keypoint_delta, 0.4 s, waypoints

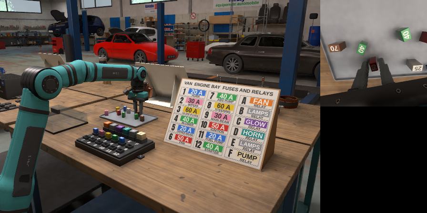R -127 451 1418, 0 100 0, -87 0 49, 24. Base. Camera 483, 0 28 96, 100 1 0

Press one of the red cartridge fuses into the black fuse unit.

R500500500479500512521500488 B500500500
